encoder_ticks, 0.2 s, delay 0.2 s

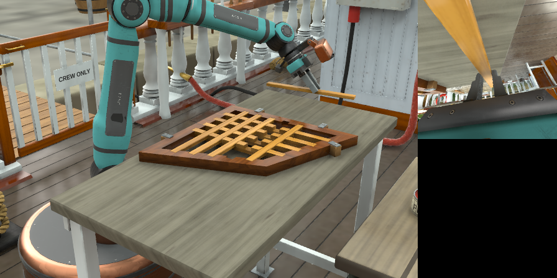R joints -32 5 104 -40 49 70, 738 298 67, 63 -18 -76, 28 96 0, 21. Camera 742 -1417 625, -20 89 -41, 98 22 -1
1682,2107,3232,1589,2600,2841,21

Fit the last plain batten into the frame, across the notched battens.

1811,1999,3339,1828,2422,2373,10
